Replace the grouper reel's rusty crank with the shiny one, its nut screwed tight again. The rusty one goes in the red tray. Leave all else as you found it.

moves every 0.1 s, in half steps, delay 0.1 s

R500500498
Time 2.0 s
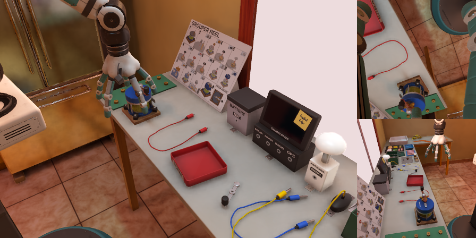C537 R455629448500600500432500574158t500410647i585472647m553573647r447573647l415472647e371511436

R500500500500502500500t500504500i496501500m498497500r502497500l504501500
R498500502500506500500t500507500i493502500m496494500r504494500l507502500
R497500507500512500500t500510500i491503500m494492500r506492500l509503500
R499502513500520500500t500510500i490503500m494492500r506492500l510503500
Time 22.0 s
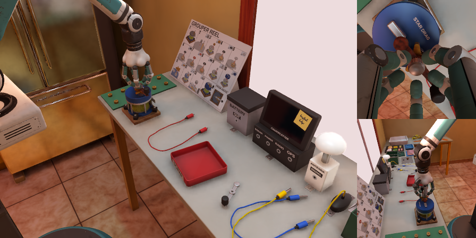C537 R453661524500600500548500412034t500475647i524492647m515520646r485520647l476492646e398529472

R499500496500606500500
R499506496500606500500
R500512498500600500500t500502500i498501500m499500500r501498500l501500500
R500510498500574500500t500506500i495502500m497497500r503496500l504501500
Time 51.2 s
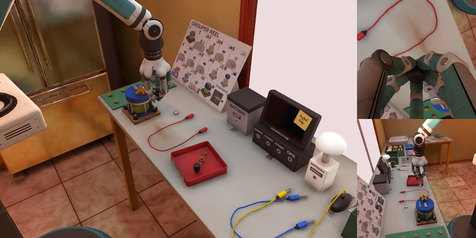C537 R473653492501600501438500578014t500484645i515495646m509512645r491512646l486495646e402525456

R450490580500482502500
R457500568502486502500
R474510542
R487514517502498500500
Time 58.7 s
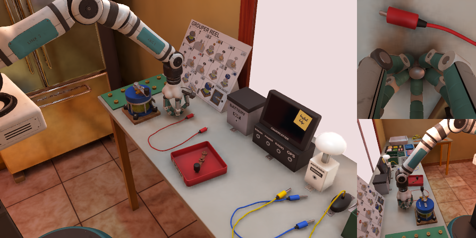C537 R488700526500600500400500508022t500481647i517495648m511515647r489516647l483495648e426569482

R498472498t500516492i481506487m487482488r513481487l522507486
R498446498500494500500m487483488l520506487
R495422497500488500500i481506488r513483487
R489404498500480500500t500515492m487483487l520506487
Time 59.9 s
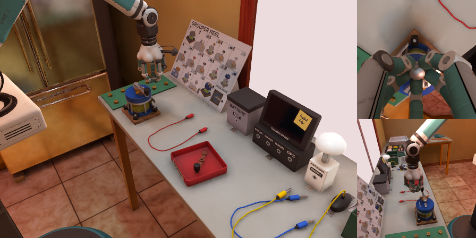C537 R465656525501600500408501461018t500484646i517495646m511514646r490514646l485495646e404533473

R436506495500476500500
R464518495500486500500r516482485
R485522497498494502500
R497514497
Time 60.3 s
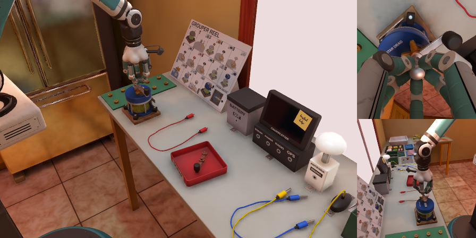C537 R453657524501600500415501448018t500484646i517495646m511514646r490514646l485495646e397528471

hold
hold
R499498496
hold
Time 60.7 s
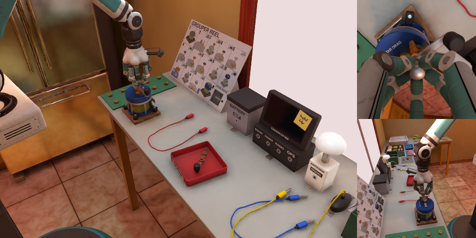C537 R453659524500600499415500448018t500484646i517495646m511514646r490514646l485495646e398528472

R502504498
R502508498
R500508498
R500506498
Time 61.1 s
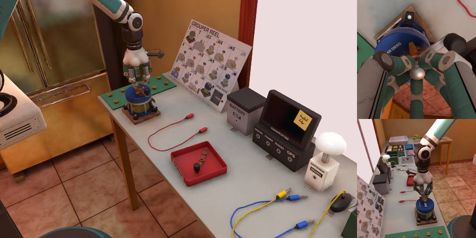C537 R453660524500600499415499448018t500484646i517495646m511514646r490514646l485495646e398529472

R500506498i478505486m484481484r516482485l521507487
R500506498
R500506498
R500506498
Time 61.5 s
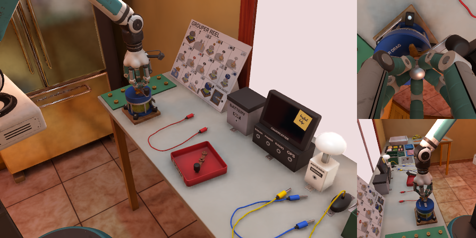C537 R453662525500600499415499448018t500484646i516495646m511514646r490514646l485496646e399530473

hold
R499500496502500500500
hold
hold
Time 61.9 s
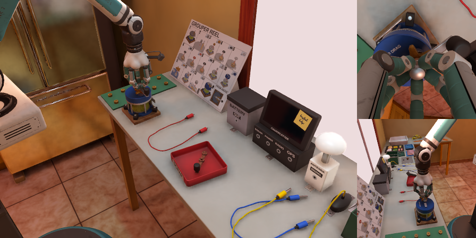C537 R453663524500600500415500448018t500484646i516495646m511514646r490514646l485496646e399530473

R500500498500516500500t501517490i479506487
R500500498500536500500
R499500496500566500500
R499502496500592500500
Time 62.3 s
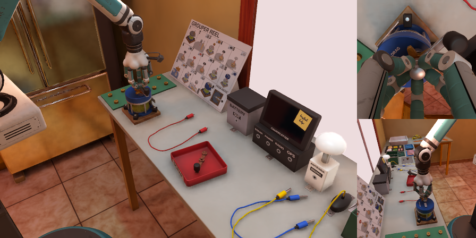C537 R453663524500600500406500465018t500484646i516495646m511514646r491515646l485496646e399530473

R499502496500604500500t501517489m483482484l521505487
R499500496500606500500
R499500496500606502500t501518489i480508487m482482484l521504487
R499500496500606502500
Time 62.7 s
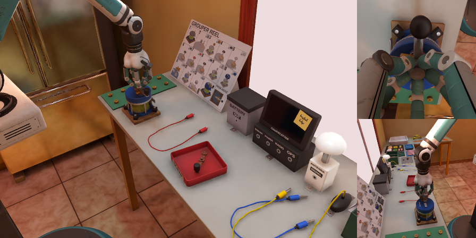C537 R453663524500600500408500540018t500484646i516494646m512513646r491515646l485497646e399530473

R499500496500606500500
R499500496500606500500
R500500498500606500500
R500500498500604500500t501517490i480508487m482482484r515481485l521503487
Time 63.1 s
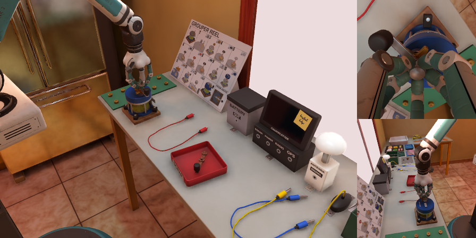C537 R453663524500600500456500590018t500484646i516495646m511513646r491515646l485496646e399530473

R498500498502604500500t501517490
R500500498502606500500t501518490
R500500498500606500500t501518489l521505487
R500500498500606500500t501518489
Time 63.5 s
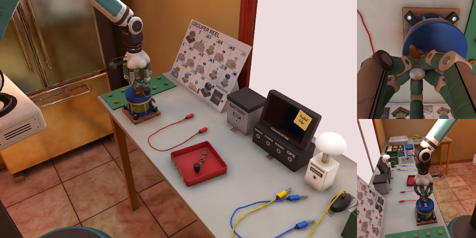C537 R453663524500600500543500590018t500484646i517496646m511514646r490514646l485495646e399530473

R500500498502606500500t501518489i480506487
R500500498502606500500t501518489l520506487
R500500498500606500500t501518489
R500500498500604502500t501518489
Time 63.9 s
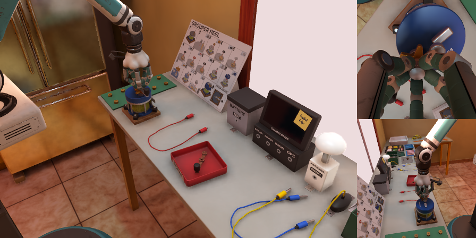C537 R453663524500600500595500532018t500484646i517496646m510514646r490514646l485495646e399530473

R500500498502604500500t501518489r517482484
R500500498502606500500t501518489i480506488
R500500498500606500500t501518489
R500500498500606500500t501518490
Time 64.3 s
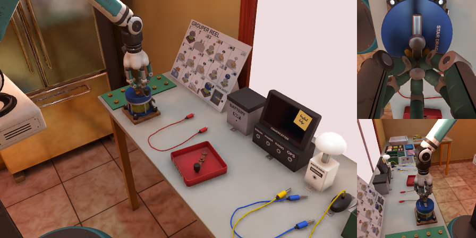C537 R453663524500600500589500455018t500484646i517495646m511514646r490514646l485495646e399530473

R500500498500606500500t501518490
R500500498502606500500t502518490
R502500498502606500500t502518489
R502500498500604500500t502518489
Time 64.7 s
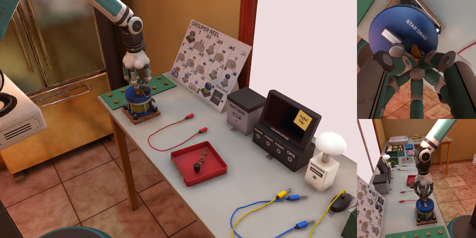C537 R453663524500600500529500404018t500484646i517495646m511514646r490514646l485495646e399530473

R502500498500604500500t502518489
R502500498500602500500t501514492i485504491m487485488r513486489l515504491
R500500498500578500500t500505498i495502498m495495497r505495497l505502498
R500500498500548500500t500499500i501500500m499500500r499500500l499500500
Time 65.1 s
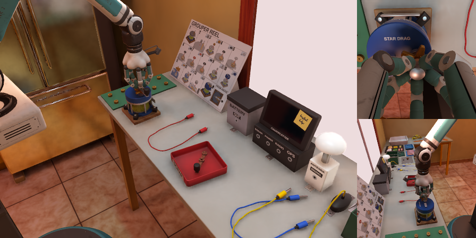C537 R453663525500600500455500410018t500484646i517495646m511514646r490514646l485495646e399530473

R499502496500524500500m500501500
R499502496t500499499r500500499
Ri501500499m500501499r500500499l500499499
Rt500497500i503499500m501502500r499502500l498498500
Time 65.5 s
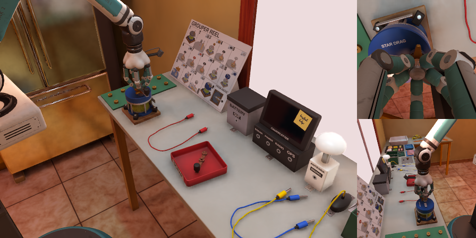C537 R453663525500600500442500419022t500482646i518495646m512516647r489516647l483495647e399530473

Rt500493500i506498500m503505500r496505500l493497500
R499494496500490500500t500492500i506498500m503505500r496505500l493497500
R501486496500474500500t500496500i503498500m502503500r497503500l495499500
R501484496502446500500m500501500r499501500
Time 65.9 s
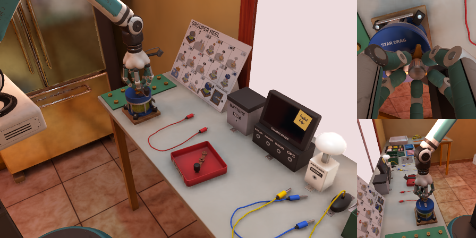C537 R453663524500600500444500417032t500476646i523493646m514519646r487519646l478493646e399530473

R500488498502416500500
R500494498500400500500
R500496498500396500500
R500498498500396500500
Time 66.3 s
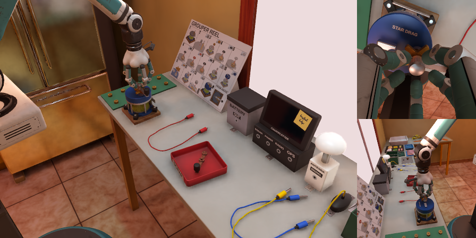C537 R453661524500600500497500400034t500475646i524492646m514520646r485520646l476493646e398529472

R500498498500394500500
R502498498500394500500
R501498496500394500500
R499498496500394500500
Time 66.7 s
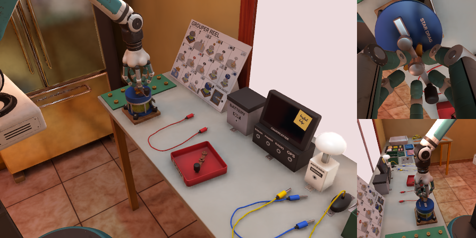C537 R453661524500600500577500436034t500475646i524492646m514520646r485520646l476493646e398529472

R500498498500396500500
R500498498500396500500
R500500498500394500500
R499498496500394500500
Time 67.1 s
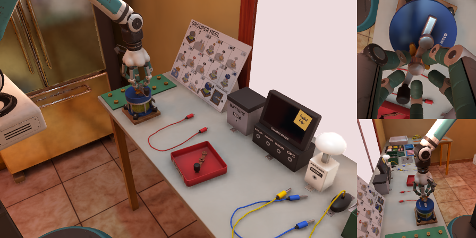C537 R453661524500600500600500510034t500475646i524492646m514520646r485520646l476493646e398529472

R499498496500394500500
R500498498500396500500
R500498498500396500500
R500498498500394500500
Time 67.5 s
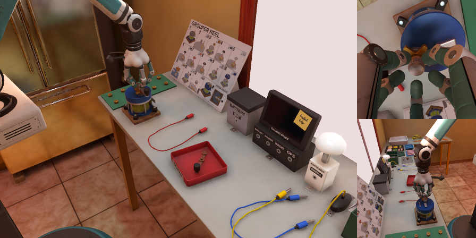C537 R453661524500600500562500578034t500475646i524492646m514520646r485520646l476493646e398529472

R499498496500394500500
R502498498500394500500
R502498498500394500500
R500498498500396500500
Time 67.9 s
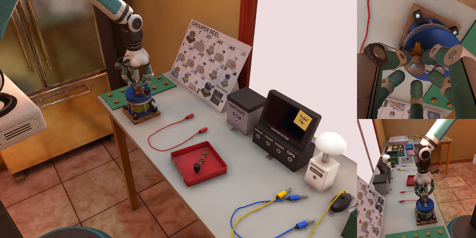C537 R453661524500600500487500599034t500475646i524492646m514520646r485520646l476493646e398529472

R499498496500396500500
R499498496500394500500
R499498496500394500500
R500498498500394500500
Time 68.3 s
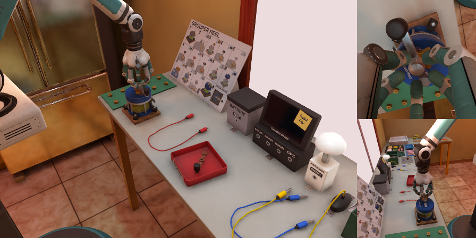C537 R453661524500600500420500560034t500475646i524492646m514520646r485520646l476493646e398529472

R500500498500396500500
R500502498500396500500
R499506496502394500500i501500500
R499508496502412500500t500503500i497501500m498497500r502497500l503501500
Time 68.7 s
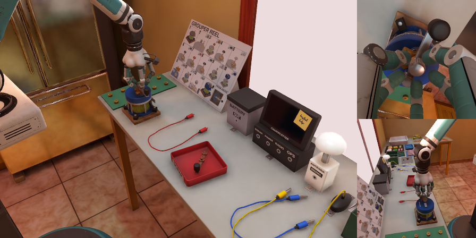C537 R453661524500600500401500485034t500475646i524492646m514520646r485520646l476493646e398530473

R499508496500444500500t500504500i496501500m498496500l504501500
R500506498500470500500t500504500m497496500r503496500l505501500
R500502498500486500500t500504500i496501500m497496500r503496500l505501500
R500500498500506500500t500504500i496502500m497496500r503496500l505501500
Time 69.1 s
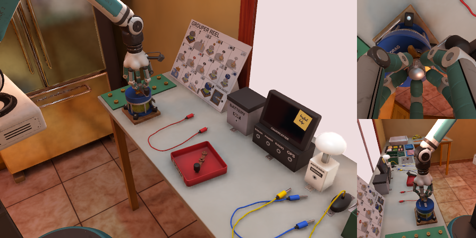C537 R453663524500600500414500448026t500479646i521493646m512517647r488517646l480494647e399530473

R500498498500524500500t500504500i496502500m497496500r503496500l505502500
R500498498500552500500t500505500i496502500m500499500r500499500l505502500
R499498496500580500500t500501499i498501499m498498498r501498498l502501498
R499500496500596500500t500507496i489503494m492490493r507490493l511503493
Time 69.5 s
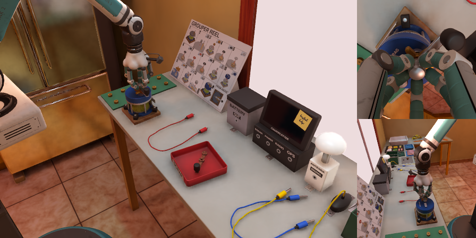C537 R453663524500600500403500474021t500482647i518494647m512515648r489516647l483495648e399530473

R499500496500602500500t500513492i481506488m486483487r512483488l519505487
R499498496500602500500t500517490i478507485m484480484r514480485l523506484
R499498496502600500500m485481485r514481486l523506485
R499496496502602500500t500516491i480507487m485482486l522506486
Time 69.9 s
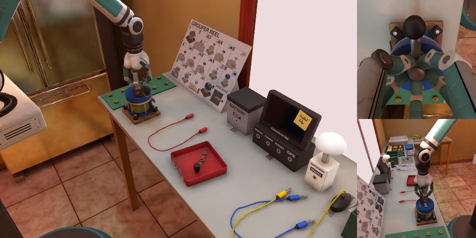C537 R453663524500600500412500548018t500483646i516494646m511513646r490513646l484495646e399530473

R499496496500604500500r514483487
R500496498500606500500
R500496498500604500500
R500496498500602500500
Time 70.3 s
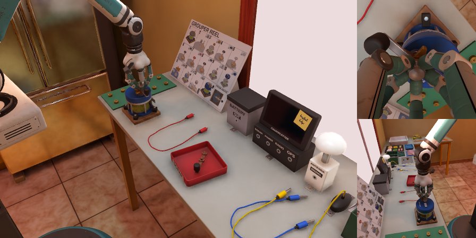C537 R453663524500600500472500596018t500483646i516495646m510513646r490513646l484495646e399530473

R500496498500602500500
R500496498500602500500
R500496498502602500500
R500496498502604500500
